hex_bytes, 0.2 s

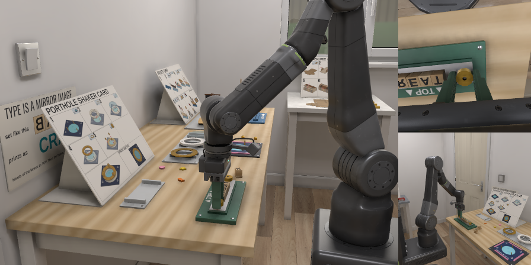R 43 410 862, 0 100 0, -23 0 -97, 26. Base. Camera 452, 0 26 97, 100 1 0

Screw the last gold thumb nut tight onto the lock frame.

800800800800800800CE0800800800
